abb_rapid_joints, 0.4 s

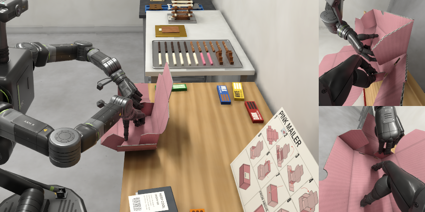R joints 89 30 -88 93 84 -50 -4, 523 -3 16, 1 1 -100, 39 92 2, 96, tips 15 -12 123, 23 105 125, 7 106 126, -10 40 66, -21 39 59. L joints 75 51 -71 113 59 -42 -31, 555 117 61, 65 2 -76, -10 99 -6, 0, tips 13 -39 124, 25 -50 126, 5 -51 124, -10 -43 56, -22 -42 51. Torso joints 197. Base. Camera 609 -1194 896, 2 84 -54, 100 -3 0
T_ROB_R: MoveAbsJ [89.3,29.9,-88.4,93.4,84.4,-49.8,-4.4], vmax, fine, tool0;
T_ROB_R: g_MoveTo 96.0;
T_ROB_R: Set_thumb [14.9,-12.3,123.0];
T_ROB_R: Set_index [23.5,104.6,124.7];
T_ROB_R: Set_middle [6.8,105.5,125.5];
T_ROB_R: Set_ring [-9.7,40.2,65.7];
T_ROB_R: Set_little [-21.3,39.1,59.5];
T_ROB_L: MoveAbsJ [74.6,51.0,-71.3,112.9,59.2,-42.2,-31.2], vmax, fine, tool0;
T_ROB_L: g_MoveTo 0.0;
T_ROB_L: Set_thumb [12.5,-38.8,123.8];
T_ROB_L: Set_index [24.9,-49.6,125.5];
T_ROB_L: Set_middle [5.3,-51.0,123.6];
T_ROB_L: Set_ring [-10.0,-42.9,55.7];
T_ROB_L: Set_little [-22.0,-42.4,50.8];
Set_torso [196.8];
Set_base [0.0,0.0,0.0];

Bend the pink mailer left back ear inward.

T_ROB_R: MoveAbsJ [89.5,28.9,-89.6,92.0,84.2,-51.6,-3.5], vmax, fine, tool0;
T_ROB_R: g_MoveTo 95.8;
T_ROB_R: Set_thumb [15.7,-12.2,123.2];
T_ROB_R: Set_index [23.4,105.5,123.6];
T_ROB_R: Set_middle [2.5,103.7,126.4];
T_ROB_R: Set_ring [-9.8,40.3,65.3];
T_ROB_R: Set_little [-21.3,39.5,58.9];
T_ROB_L: MoveAbsJ [73.7,50.9,-71.6,113.2,58.3,-42.2,-30.4], vmax, fine, tool0;
T_ROB_L: Set_thumb [22.5,-74.8,104.7];
T_ROB_L: Set_index [16.8,-29.4,115.4];
T_ROB_L: Set_middle [5.1,-38.5,117.1];
T_ROB_L: Set_ring [-10.1,-43.2,55.7];
T_ROB_L: Set_little [-21.5,-42.0,51.1];
Set_torso [196.0];
Set_base [0.1,0.0,0.0];
